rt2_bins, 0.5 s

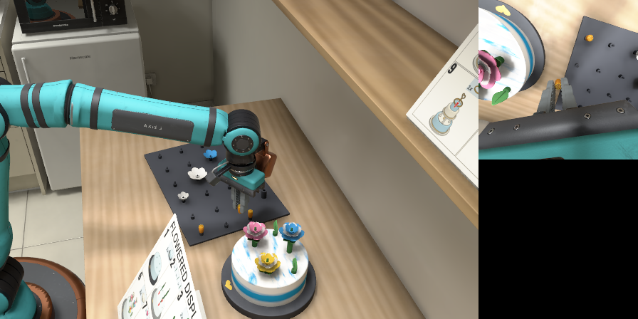R 755 -27 123, 0 0 -100, -74 68 0, 12. Camera 671 -948 982, 7 79 -61, 100 -8 1

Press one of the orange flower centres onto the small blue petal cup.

0 176 68 174 129 128 117 236
